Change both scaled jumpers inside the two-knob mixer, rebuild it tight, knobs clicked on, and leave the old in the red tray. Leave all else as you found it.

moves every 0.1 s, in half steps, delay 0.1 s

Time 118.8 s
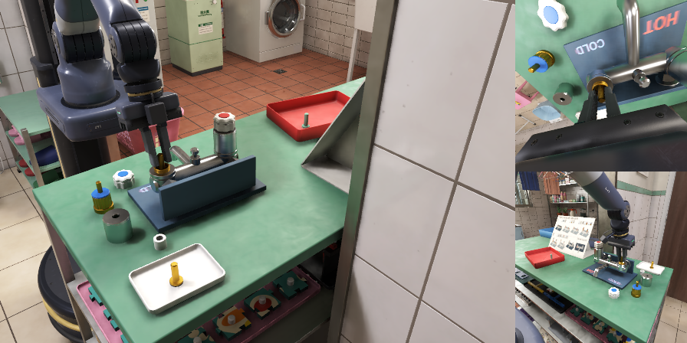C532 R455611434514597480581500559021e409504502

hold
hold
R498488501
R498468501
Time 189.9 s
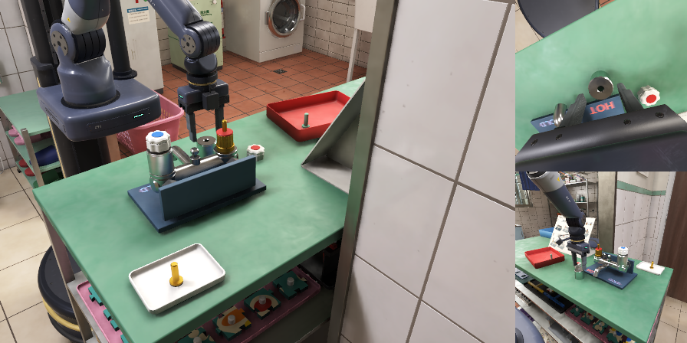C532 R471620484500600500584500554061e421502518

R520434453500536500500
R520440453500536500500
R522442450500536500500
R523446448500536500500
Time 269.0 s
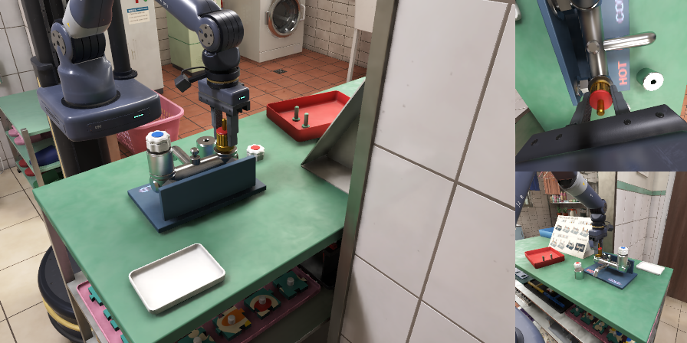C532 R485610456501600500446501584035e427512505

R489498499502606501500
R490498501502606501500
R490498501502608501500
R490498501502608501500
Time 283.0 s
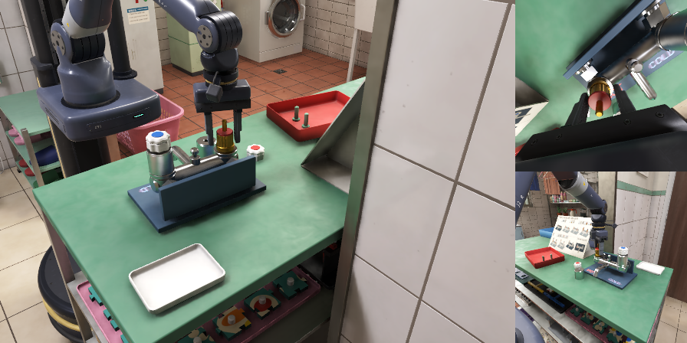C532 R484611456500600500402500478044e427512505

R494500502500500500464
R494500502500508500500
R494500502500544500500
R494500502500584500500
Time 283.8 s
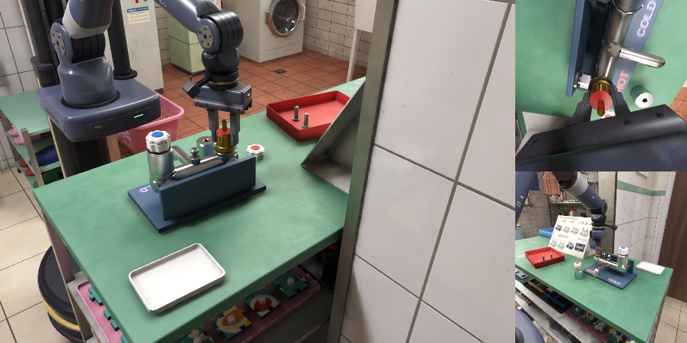C532 R485611456501600500417501556035e428512505

R494500500501608502500
R494500502502608501500
R494500502502608501500
R494500502502608501500
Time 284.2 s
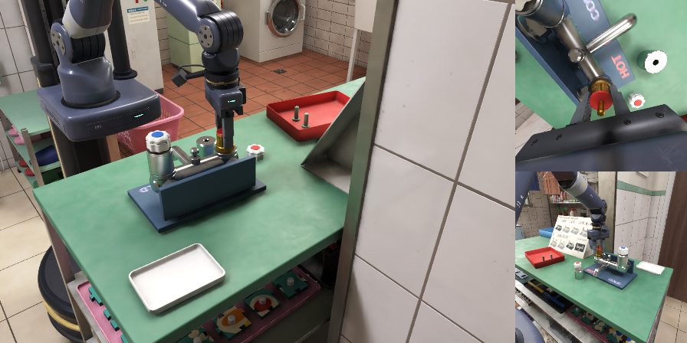C532 R485611456500600499472501596035e428512505

R494500502502608499500
R494500502502610499500
R494500502502608499500
R494500502502608499500
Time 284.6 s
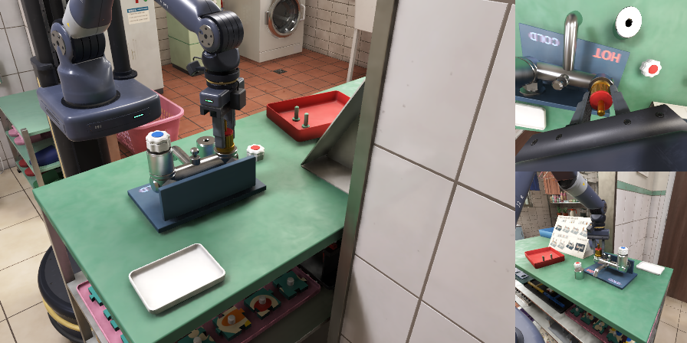C532 R485611456500600499558501581035e428512505

R494500502504608499500
R494500502504606499500
R494500500502590499500
R494500500502570499500
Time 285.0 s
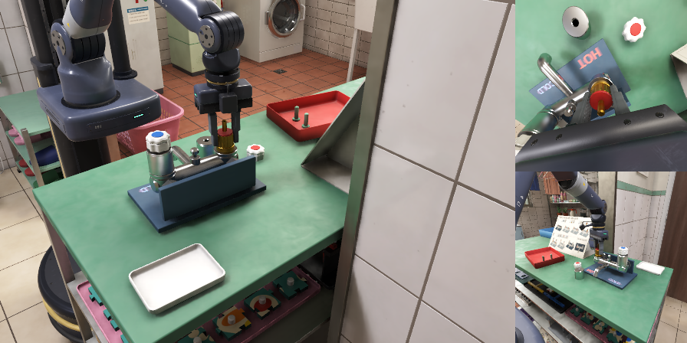C532 R485611456500600499596500526035e428512505

R494500500502556499500
R494500500500548500500
R494500500500542500500
R494500500500536500500
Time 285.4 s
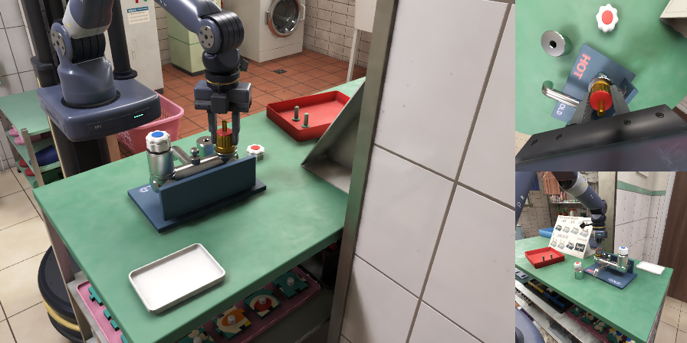C532 R485611456500600500599500484035e428512505

R494500500500522500500
hold
hold
R494498502500506500531
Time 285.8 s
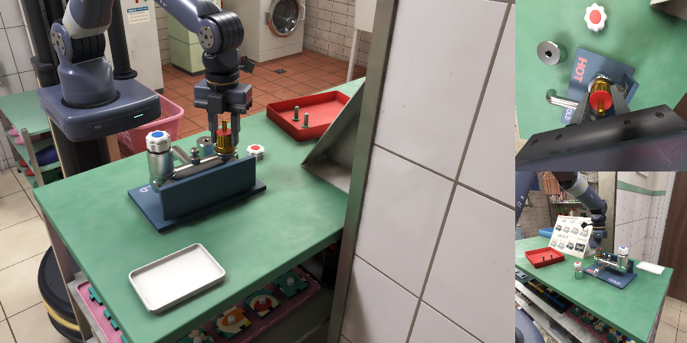C532 R485611456500600500595500470035e428512505

hold
hold
hold
R498500501
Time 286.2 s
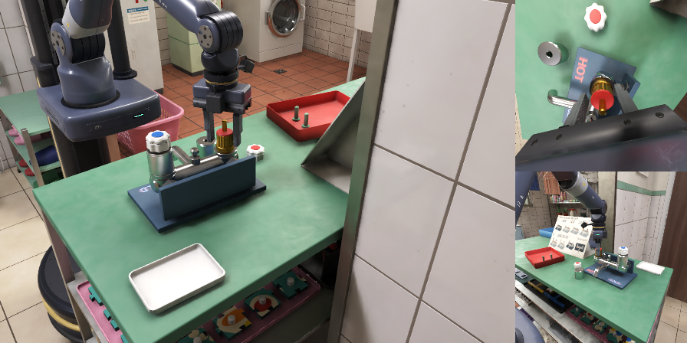C532 R484611456500600500595500468055e428512505

hold
R498496501
R498478501
R498456501
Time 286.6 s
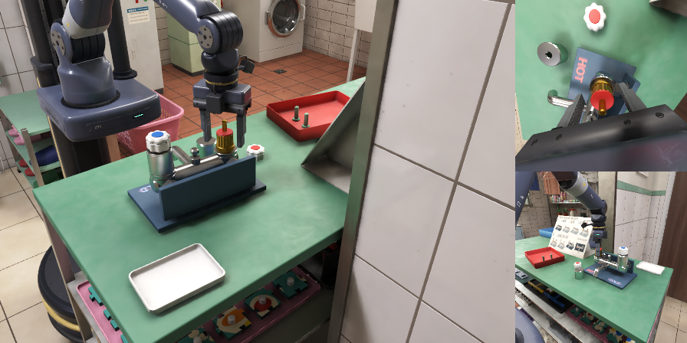C532 R484611456500600500595500467066e428512505

R496434501
R497426503500498500500
R493444512499492498500
R488472524502484499500
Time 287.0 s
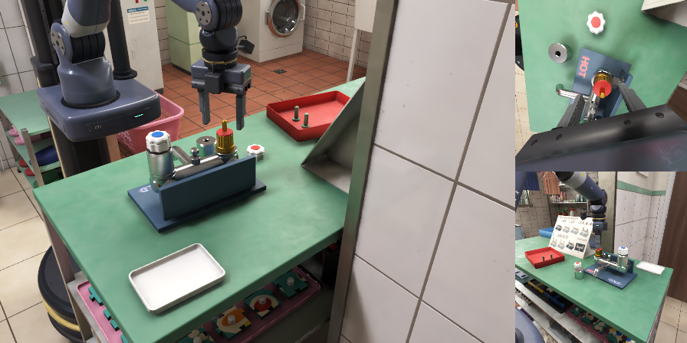C532 R484599456500600500595500468066e424508508

R481498536502474499500
R475516546500466500500
R474528549498464501500
R477530546500462500500
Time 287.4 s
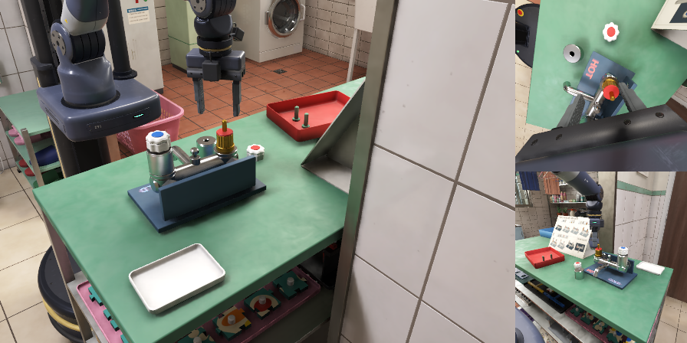C532 R481597464500600500599500485066e420504512

R479530543500462500500
R480532539500462500500
R480534539500464500500
R482536538500464500500
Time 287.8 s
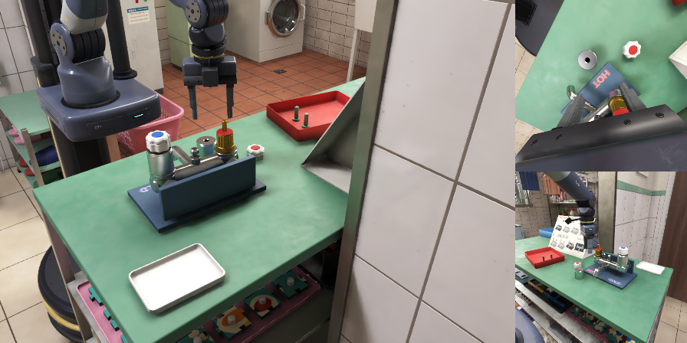C532 R476604473500600500599500514066e419501516

R481536536500462500500
R482540534500462500500
R484544533500464500500
R485544529500468500500
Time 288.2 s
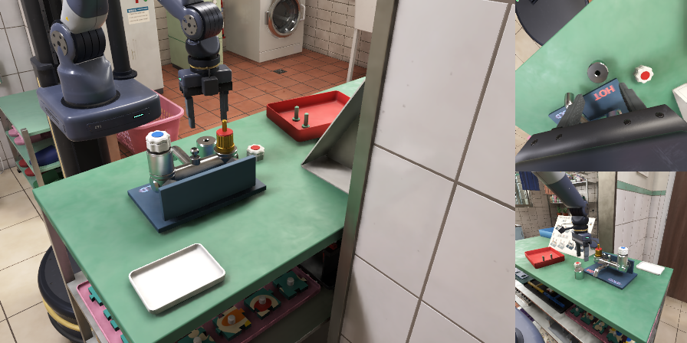C532 R473613481500600500591500541066e419501518

R488536518502478499500
R494522508502488499500
R497512503500494500500
R497506503500496500500
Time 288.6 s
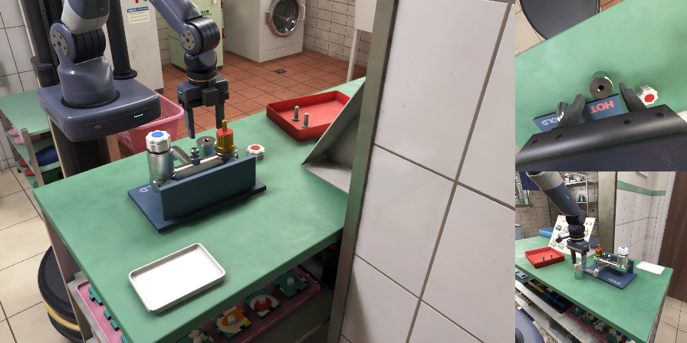C532 R471621485500600500582500557066e421502518

R498502501
hold
hold
hold
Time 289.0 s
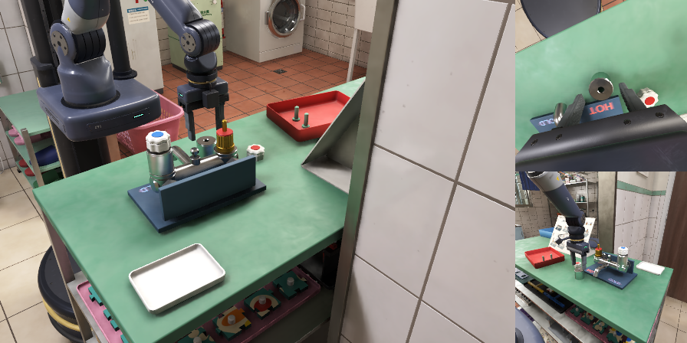C532 R471622485500600500581500558066e421502518

R498512501
R498528499
R499540498
R498542501
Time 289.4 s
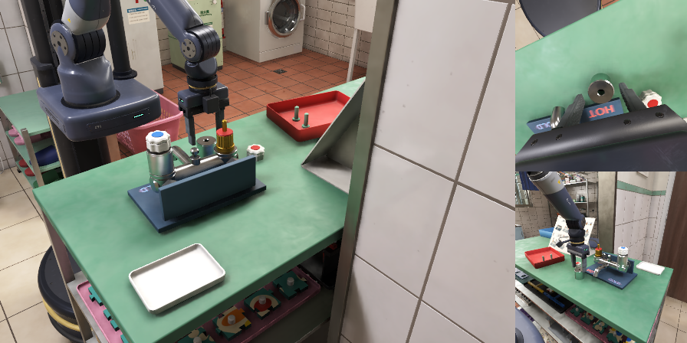C532 R471627485500600500581500558066e424505516

R498534501
R498522501
R498510501
R498504501
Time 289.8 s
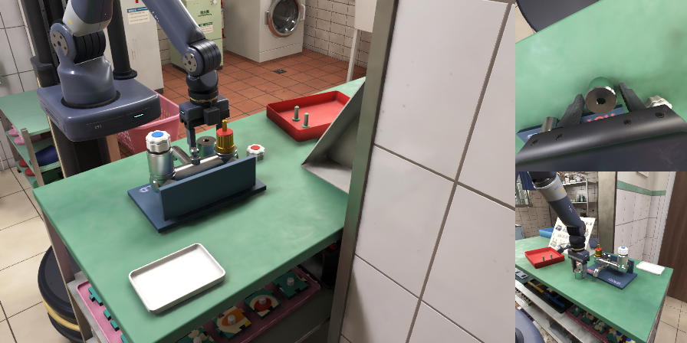C532 R471632485500600500581500558066e427507514

hold
hold
hold
R498500501499500498460
R498500501499500498460
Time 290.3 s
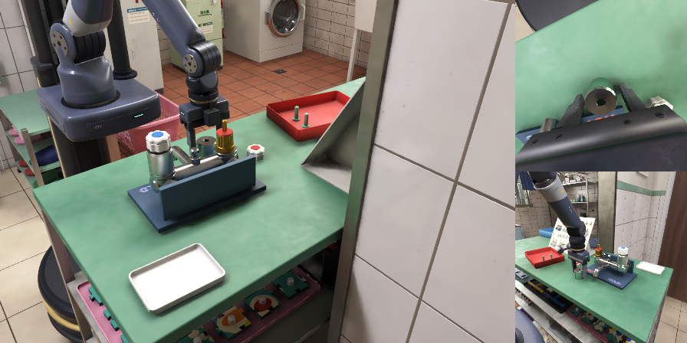C532 R471633485500600500581500558065e427507514

R498498501500500500460
R498498499500500500460
R498498501500500500490
R498498501500500500490
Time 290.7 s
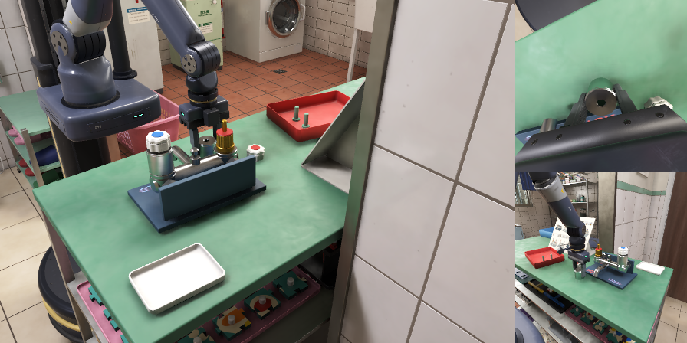C532 R471633485500600500581500558049e427507514

R498488501500500500490
R498470499
R502444491
R509420479
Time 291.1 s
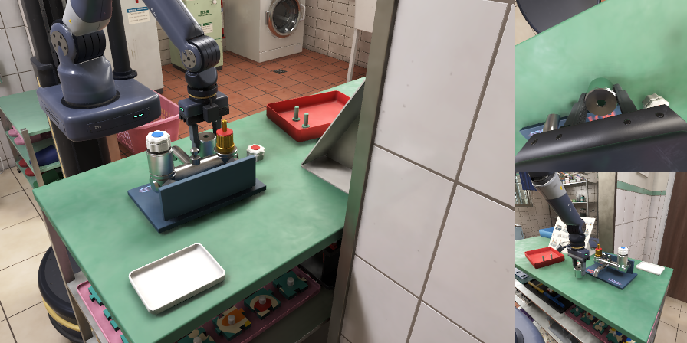C532 R471626484500600500581500558049e424505516

R514408467
R519406457
R523408450
R524410446
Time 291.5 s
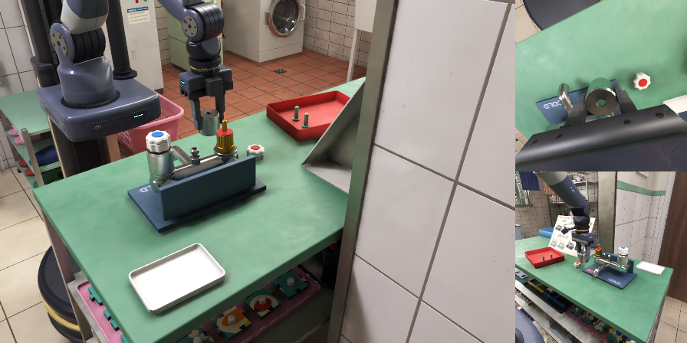C532 R476606476500600500582500558049e418501517

R525416441500498500500
R528420436
R527432439
R522450446
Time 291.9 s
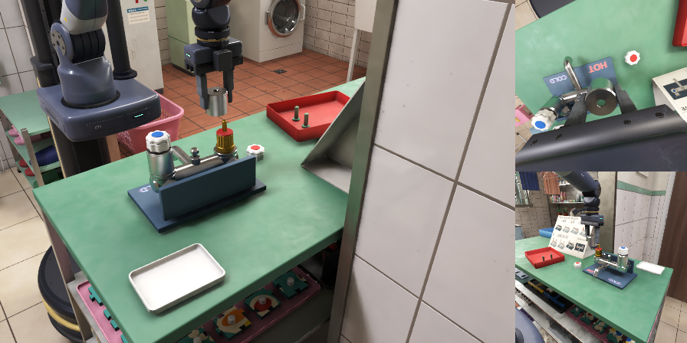C532 R482589462500600501581500558049e420503513

R518472460
R510494476
R504506491
R499506498
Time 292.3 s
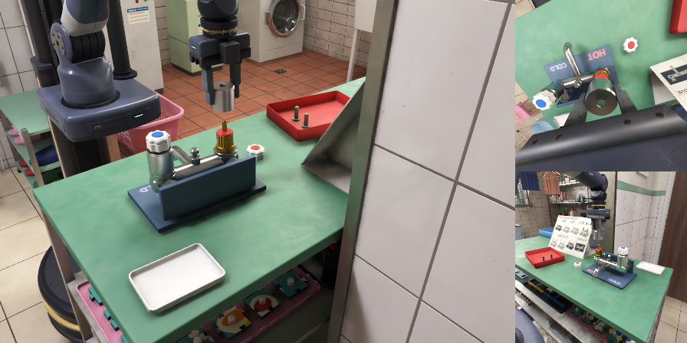C532 R484587456500600500581500558049e422506510

R498502501
R498500501
hold
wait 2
R498514501
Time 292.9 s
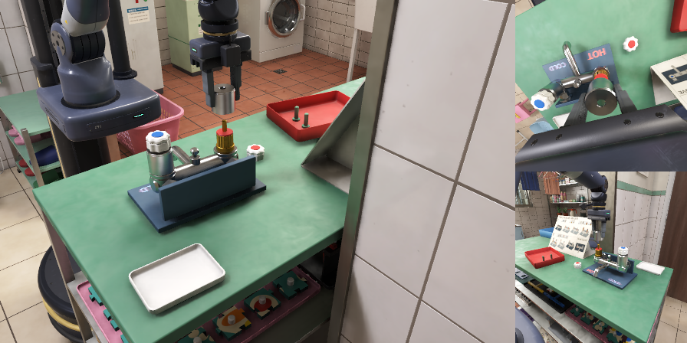C532 R485587456500600500581500558049e422506509

R498532501
R498546501
R498554501
R498556501
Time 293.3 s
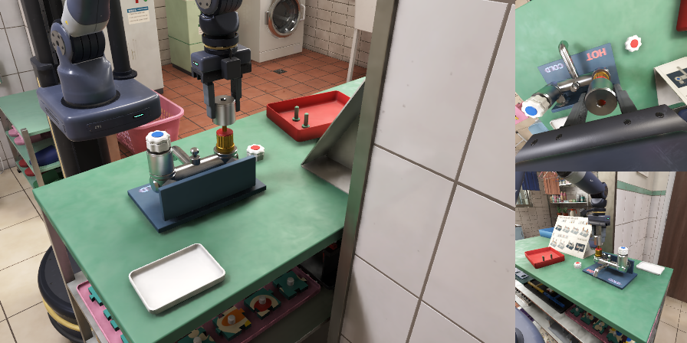C532 R485595456500600500581500558049e424508508

R496550501
R496538501
R498528501
R498524501
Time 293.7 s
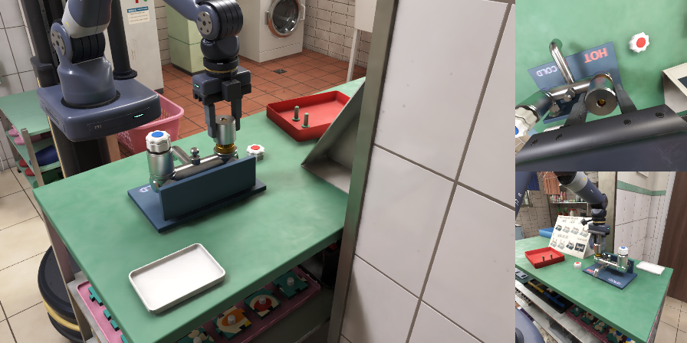C532 R485605456500600500581500558049e426510506

R498526501
R498520501
R498510501
hold
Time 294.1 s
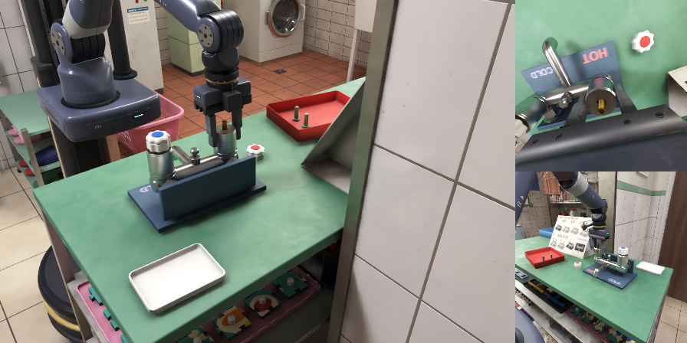C532 R485610456500600500581500558049e428512505

hold
R498502501500500500513
hold
hold
hold
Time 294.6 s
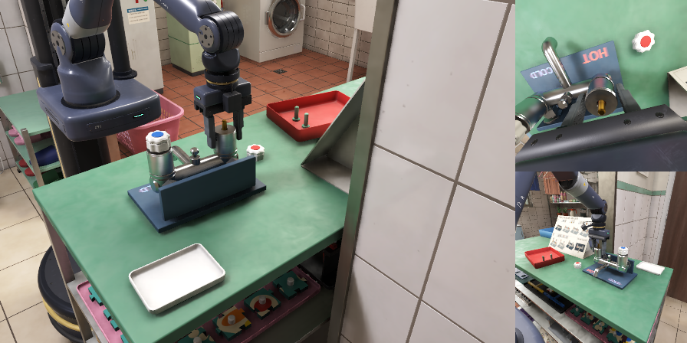C532 R485611456500600500581500558060e428512505

R496486501
R496466501
R498444501
R498428501
